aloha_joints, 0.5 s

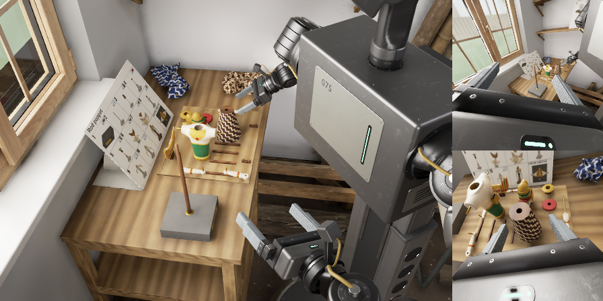R joints -54 8 67 91 -44 13 -151, 38 -661 888, 76 -34 -56, -41 -91 0, 85. L joints 35 52 -14 139 -45 20 -116, 379 128 1304, 7 -100 -7, -92 -4 -39, 110. Torso joints 871. Base. Camera 641 552 1941, -29 -66 -69, -90 44 -5
[0.604, 0.911, -0.239, 2.433, -0.781, 0.346, -2.023, 1.00, -0.946, 0.148, 1.168, 1.592, -0.763, 0.219, -2.632, 0.77, 0.871, 0.000, 0.000, 0.000]

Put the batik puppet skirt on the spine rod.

[0.597, 0.915, -0.235, 2.432, -0.778, 0.350, -2.028, 1.00, -0.889, 0.139, 1.152, 1.618, -0.759, 0.151, -2.645, 0.77, 0.872, 0.000, 0.000, 0.000]
